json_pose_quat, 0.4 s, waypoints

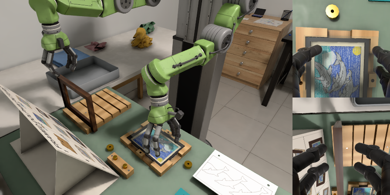R 554 -215 225, -1 0 -100, -100 1 1, 44, tips 18 -30 147, 18 30 146, -18 30 147, -18 -30 146. L 448 231 52, 13 32 -94, 99 -6 11, 82, tips 19 58 149, 18 -39 148, -18 -71 146, -18 69 146. Base. Camera 866 528 610, -60 -56 -58, -68 73 0
{"right": {"position": [0.554, -0.215, 0.225], "rotation": [0.003, 0.705, -0.709, -0.003], "gripper": 0.044, "thumb": [0.018, -0.030, 0.147], "index": [0.018, 0.030, 0.146], "middle": [-0.018, 0.030, 0.147], "ring": [-0.018, -0.030, 0.146]}, "left": {"position": [0.448, 0.231, 0.052], "rotation": [0.073, -0.710, -0.683, -0.158], "gripper": 0.082, "thumb": [0.019, 0.058, 0.149], "index": [0.018, -0.039, 0.148], "middle": [-0.018, -0.071, 0.146], "ring": [-0.018, 0.069, 0.146]}, "base": [0.000, 0.000, 0.000]}

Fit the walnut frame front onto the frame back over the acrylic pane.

{"right": {"position": [0.554, -0.218, 0.224], "rotation": [-0.001, 0.705, -0.709, -0.001]}, "left": {"position": [0.446, 0.234, 0.046], "rotation": [0.086, -0.712, -0.681, -0.146], "gripper": 0.078, "thumb": [0.019, 0.055, 0.150], "middle": [-0.018, -0.047, 0.151], "ring": [-0.018, 0.048, 0.150]}}
